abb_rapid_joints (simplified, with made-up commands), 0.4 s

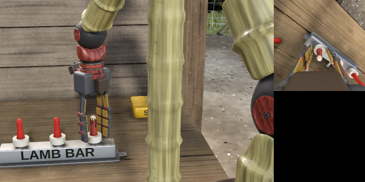R joints -34 35 25 75 0 45 165, 584 376 81, -1 0 -100, -75 66 1, 55. Torso joints 281. Camera -577 209 604, 94 4 -33, 4 -100 0
MoveAbsJ [-34.0,35.4,25.0,75.0,0.3,44.8,165.1], v10, fine, tool0;
g_MoveTo 54.8;
Set_torso [281.1];

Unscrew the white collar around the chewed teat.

MoveAbsJ [-34.0,35.6,25.3,75.1,0.3,44.0,165.1], v20, fine, tool0;
